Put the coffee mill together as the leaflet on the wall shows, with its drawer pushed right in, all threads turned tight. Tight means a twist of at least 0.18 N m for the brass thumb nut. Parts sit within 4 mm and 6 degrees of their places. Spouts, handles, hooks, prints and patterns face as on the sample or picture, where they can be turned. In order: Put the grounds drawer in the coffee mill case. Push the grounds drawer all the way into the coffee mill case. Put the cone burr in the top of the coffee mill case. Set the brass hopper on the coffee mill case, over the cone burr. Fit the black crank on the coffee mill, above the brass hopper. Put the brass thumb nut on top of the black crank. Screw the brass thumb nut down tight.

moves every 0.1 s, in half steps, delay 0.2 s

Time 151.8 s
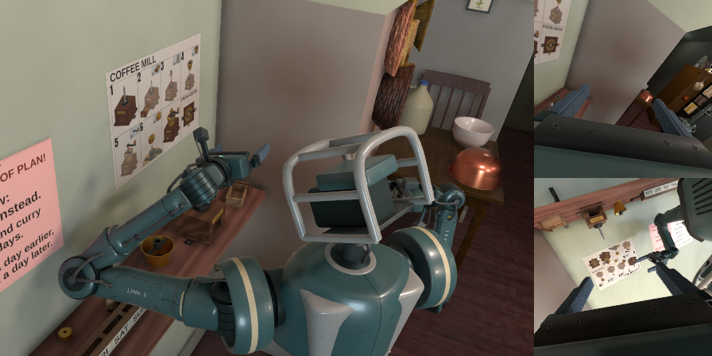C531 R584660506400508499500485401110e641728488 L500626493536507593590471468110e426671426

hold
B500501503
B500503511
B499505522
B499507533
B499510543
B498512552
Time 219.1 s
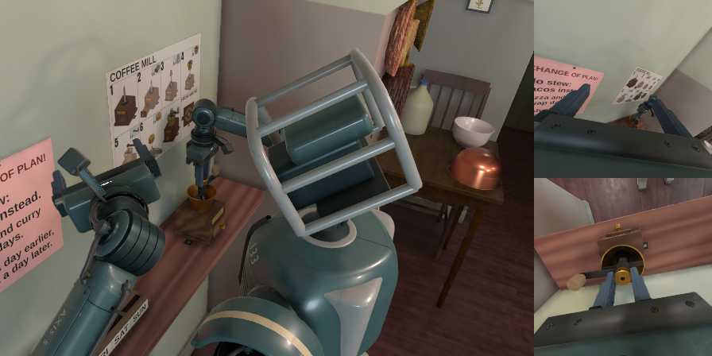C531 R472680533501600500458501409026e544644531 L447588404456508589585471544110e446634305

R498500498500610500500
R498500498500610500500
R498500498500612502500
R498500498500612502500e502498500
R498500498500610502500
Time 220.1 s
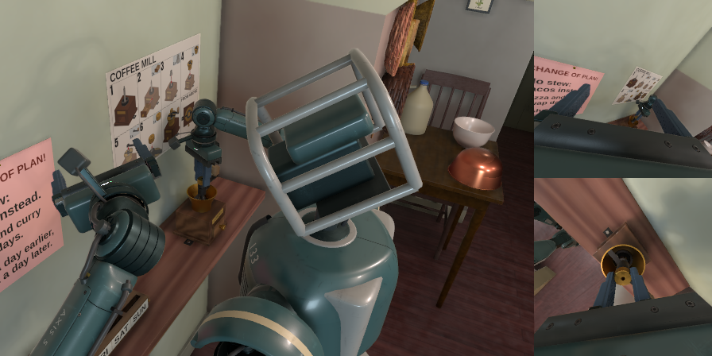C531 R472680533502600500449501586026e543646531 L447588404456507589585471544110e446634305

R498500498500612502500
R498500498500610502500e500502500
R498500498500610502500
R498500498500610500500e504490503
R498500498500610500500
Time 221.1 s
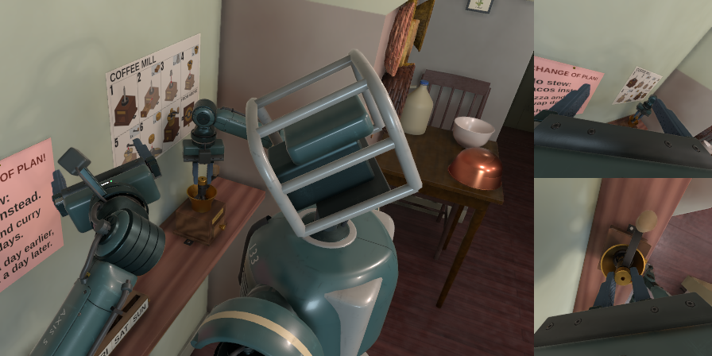C531 R472681532502600500600498503026e543646531 L447588404456507589585471544110e446634305

R498500498500608500500
R498500498500610500500
R498500498500610500500
R498500498500602500510
R498500498500562500500
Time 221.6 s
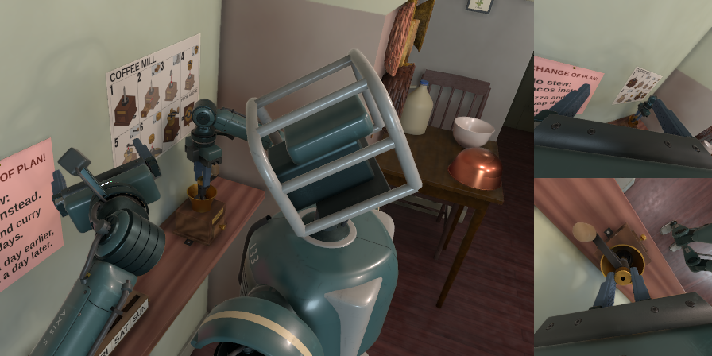C531 R472681532501600500562499422026e543647531 L447588404456508589585471544110e446634305

R500500500500522500500
hold
R502500502500492500500
R500500500500456500500
R500500500502418500500e504490503
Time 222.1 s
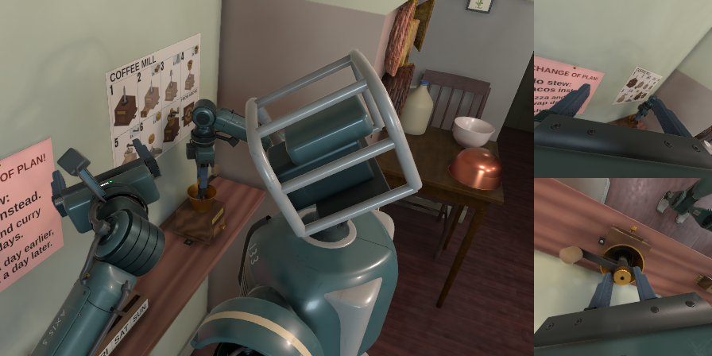C531 R472681532501600500530499405036e542649530 L447588404456507589585471544110e446634305

R500500500502398500500
R500500500500396500500
R500500500498396500500
R500500500500396500500
R500500500500396500500
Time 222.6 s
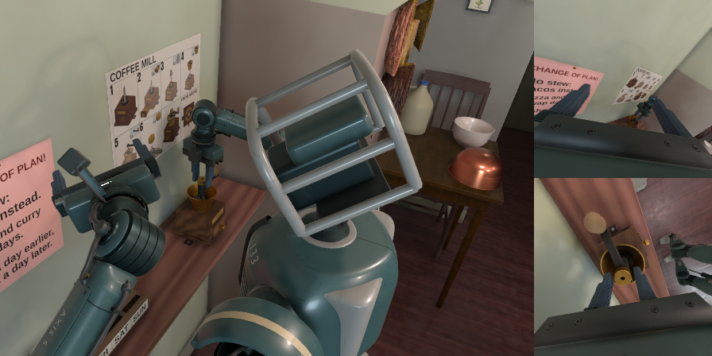C531 R472681532501600500593499464036e543647531 L447588404456507589585471544110e446634305

R500500500500396500500
R500500500500396500500e502490502
R500500500500396500500
R500498500500396500500
R500500500500396500500
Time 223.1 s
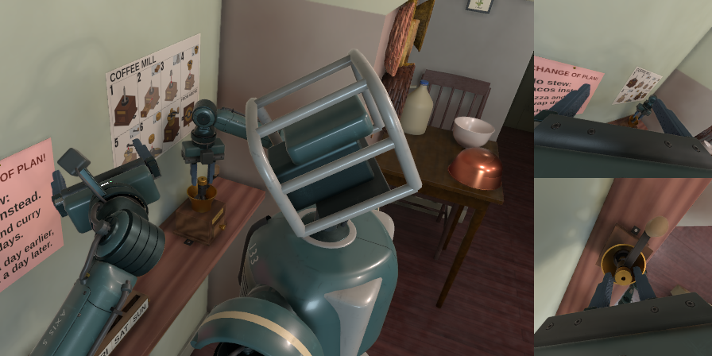C531 R472681532501600500582499558036e544645531 L447588404456507589585471544110e446634305

R500500500502396500500
R500500500502396500500
R500500500500396498500
R500500500500396498500
R500500500500396500500e500488502
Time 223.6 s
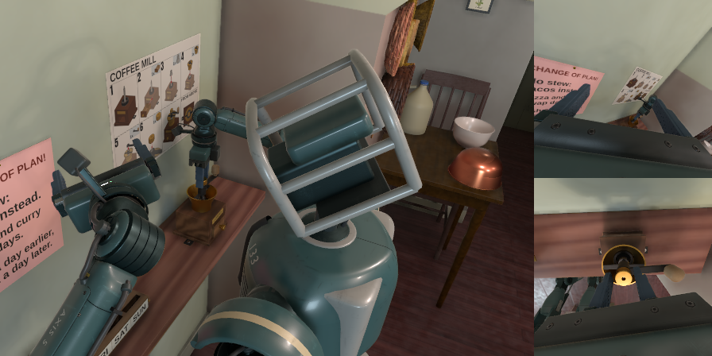C531 R472681532501600500497500600036e544645531 L447588404456507589585471544110e446634305

R500500500500396500500
R500500500500396500500
R500500500500396500500
R500500500500396500500
R500500500500396500500
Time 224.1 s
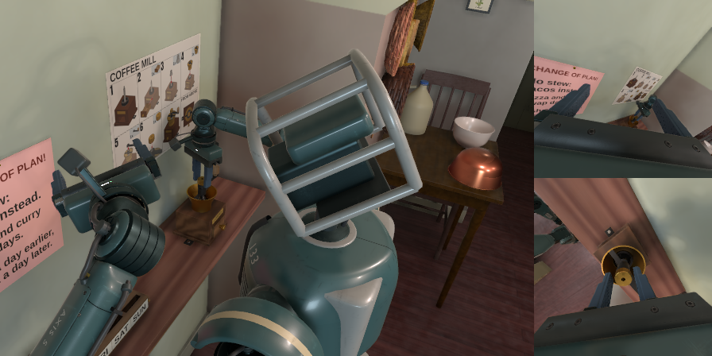C531 R472681532501600500415501553036e544643532 L447588404456507589585471544110e446634305

R500500500500396500500
R500500500500396500500
R500500500500396500500
R500500500500404500500
R500500500500440500500
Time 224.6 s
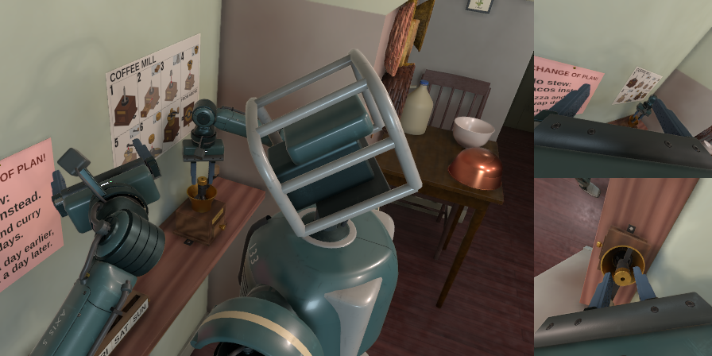C531 R472681532501600500409501458036e544643532 L447588404456507589585471544110e446634305

R500500500500478500500
hold
R500500500502500500484
hold
hold
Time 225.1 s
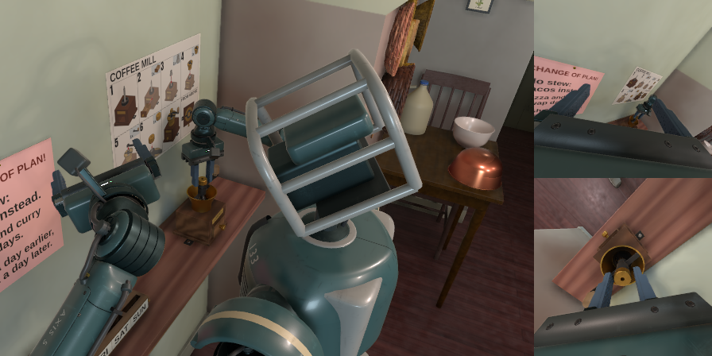C531 R472681532501600500424501435036e544643532 L447588404456507589585471544110e446634305

hold
hold
hold
R498500500498544502490e502496500
R498500500498588502500
R498500500500604500500
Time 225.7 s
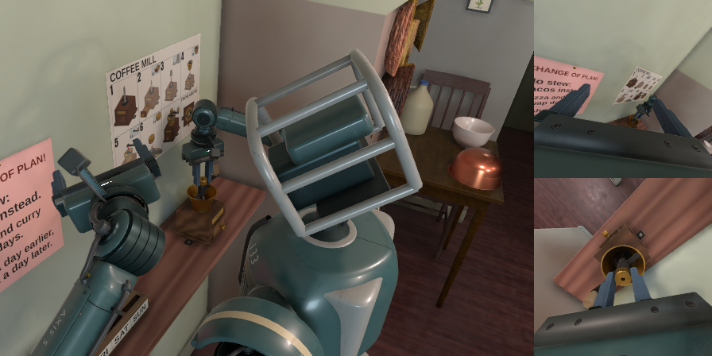C531 R472681532501600500416501445027e544643532 L447588404456508589585471544110e446634305

R498500500500604500500
R498500500500604502500
R498500500500606502500
R498500500500606502500e504500501
R498500500500604502500
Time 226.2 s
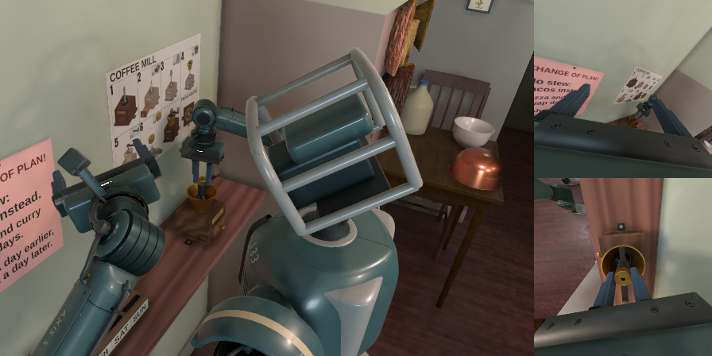C531 R472681532502600500408501540027e544644531 L447588404456507589585471544110e446634304

R498500500500604500500
R498500500500604500500
R498500498500604502500
R500500498500604502500
R500500498500604500500e502500500
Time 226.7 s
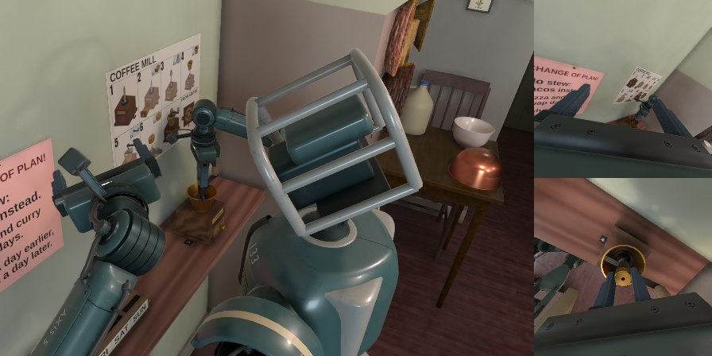C531 R472681532501600500482500598027e544645531 L447588404456508589585471544110e446634305

R498500498500604500500
R498500498500604500500
R498500498500604500500
R498500498500604500500
R498500498500604500500
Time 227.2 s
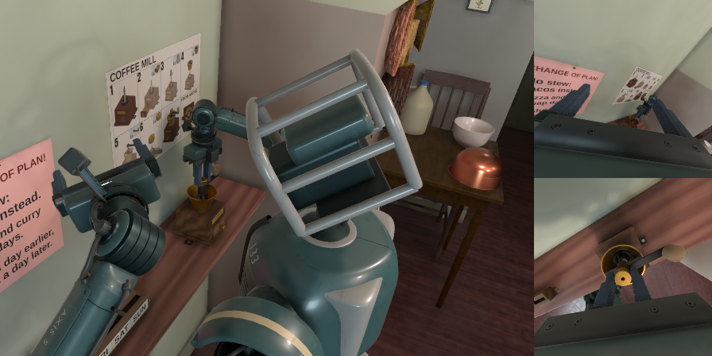C531 R472681533501600500573499569027e543646531 L447588404456508589585471544110e446634305

R498500498500604500500e502500500
R498500498500604500500
R498500498500604500500
R498500498500604500500
R498500498500604500500
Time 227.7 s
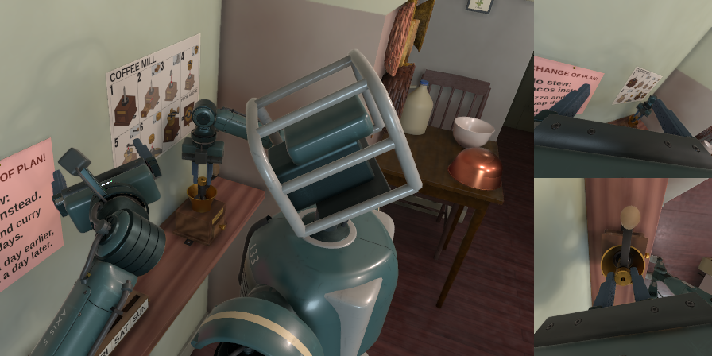C531 R472681533501600500597499478027e543646531 L447588404456508589585471544110e446634305

R498500498500604500500
R498500498500604500500
R498500498500596500510e500500500
R498500498500560500509
R498500498500522500500
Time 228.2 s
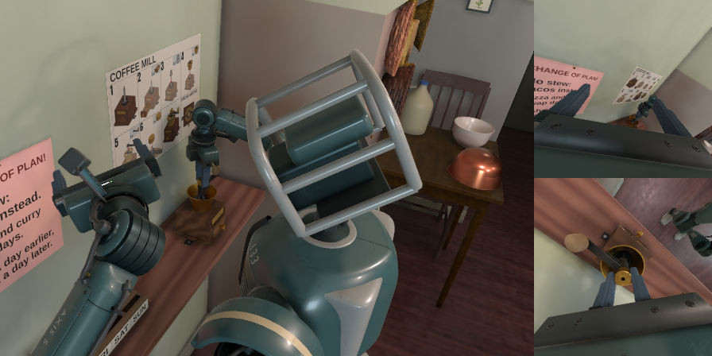C531 R472681532501600500537499407029e543648531 L447588404456507589585471544110e446634305

hold
R502500502500492500500
R502500502500456500500
R500500500500416500500
R500500500500398500500
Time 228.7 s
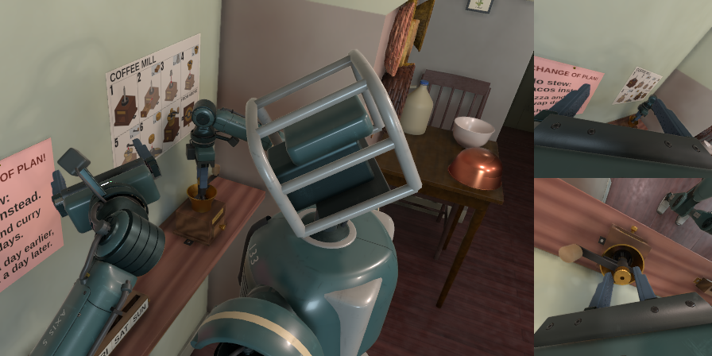C531 R472681532501600500541499409036e543648531 L447588404456507589585471544110e446634305

R500500500500396500500
R500500500500396500500
R500500500500396500500
R500500500500394500500
R500500500500394500500e502488502
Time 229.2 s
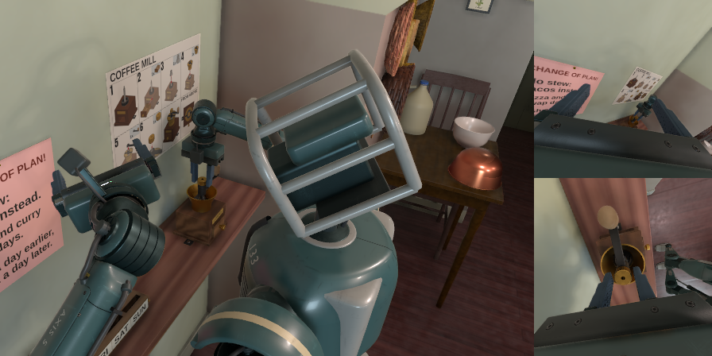C531 R472681532501600500599499483036e543647531 L447588404456507589585471544110e446634305

R500500500500396500500
R500500500500396500500
R500500500500394500500
R500500500500394500500
R500500500500396500500
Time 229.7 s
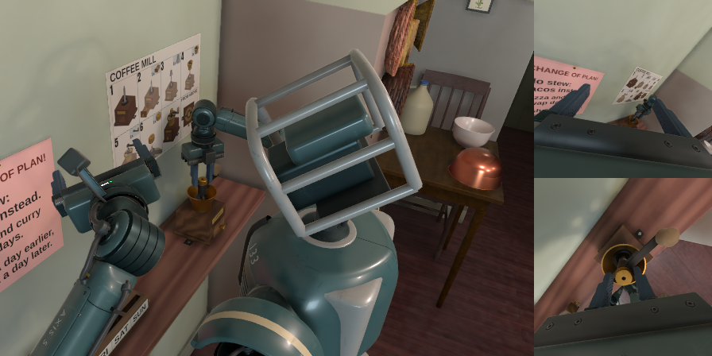C531 R472681532501600500567499574036e543645531 L447588404456507589585471544110e446634305

R500500500500396500500
R500500500500394500500
R500500500500394500500
R500500500502394500500
R500500502502396500500e502488502
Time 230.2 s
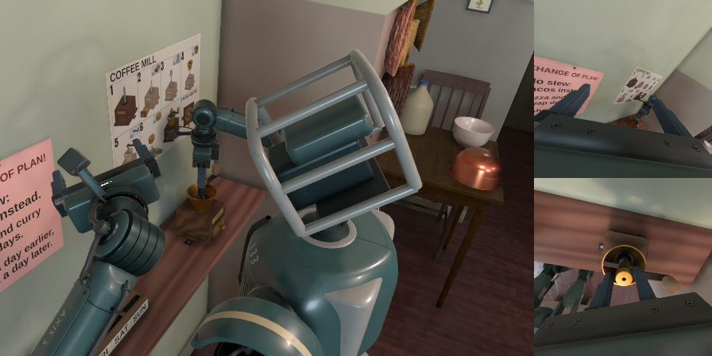C531 R472681532501600500474501597036e544645531 L447588404456507589585471544110e446634305

R500500500500396500500
R500498500500396500500
R500500500500394500500
R500500500500394500500
R500500500500394500500
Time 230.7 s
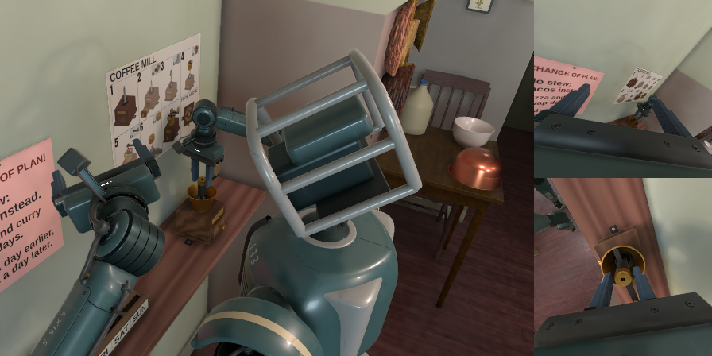C531 R472681532501600500405501531036e544643532 L447588404456507589585471544110e446634305

R500500500502396500500
R500500500502396500500
R500500500500402500500
R500500500500438500500
hold
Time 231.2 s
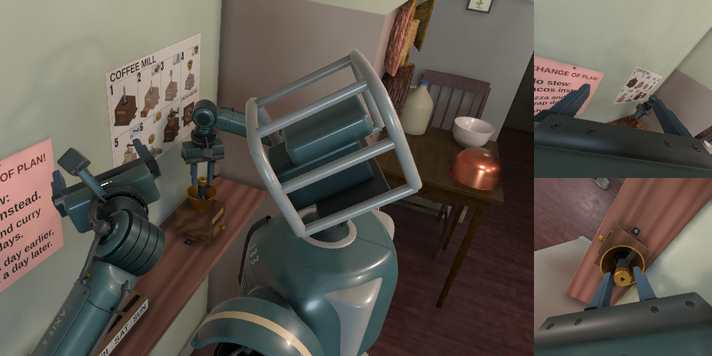C531 R472681532501600500421501439036e544643532 L447588404456507589585471544110e446634305

hold
R500500500500500500484
hold
hold
hold
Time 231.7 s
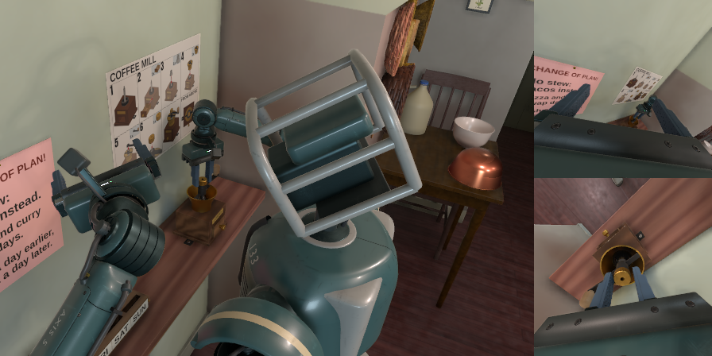C531 R472681532501600500427501432027e544643532 L447588404456507589585471544110e446634305

hold
hold
R498500498500544500490
R498500498500588500500e500498500
R498500498500604500500
R498500498498606500500
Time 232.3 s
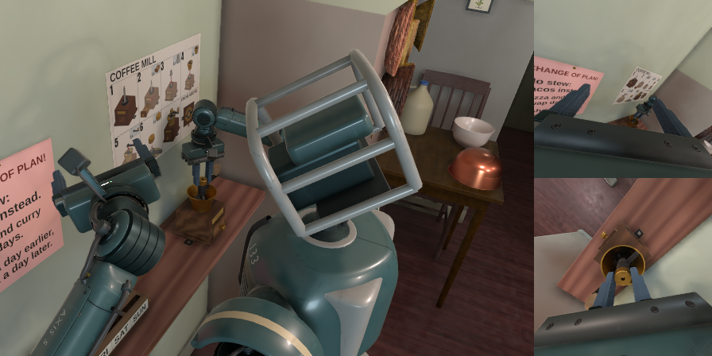C531 R472681532501600500409501458027e544643532 L447588404456508589585471544110e446634305

R498500498498606502500
R498500498500606502500
R498500498500606500500
R498500498500606500500
R498500498500606502500e502500500
